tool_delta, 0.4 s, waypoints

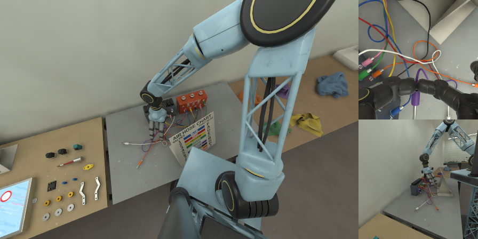R -107 701 331, 7 99 -12, -28 -10 -95, 0, tips 0 -15 158, 30 96 176, 0 8 160, -30 105 172. Camera 866, 0 89 46, 100 0 0

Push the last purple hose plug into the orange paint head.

R583415494492499549500t500506497i500498501m500490494r500494503
